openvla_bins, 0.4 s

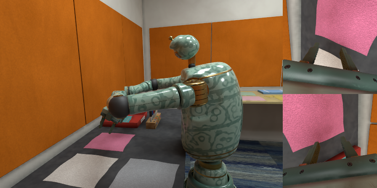R -163 169 1255, -41 87 27, -88 -46 14, 56. L -206 202 1076, -41 87 28, 88 46 -15, 56. Base. Camera 493, -5 -98 -17

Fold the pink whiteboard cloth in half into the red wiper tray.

126 151 136 119 135 97 123 125 151 136 119 135 97 129 128 128 128
